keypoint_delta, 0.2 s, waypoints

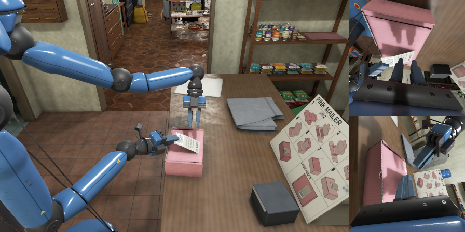R -12 647 783, 77 25 58, 34 -94 -5, 0. L 71 623 843, -5 83 -56, 99 -3 -12, 22. Base. Camera 1571, -1 56 83, 100 2 0

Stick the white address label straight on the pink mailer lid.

R494516501498503500501494499 L494520460 B500500500
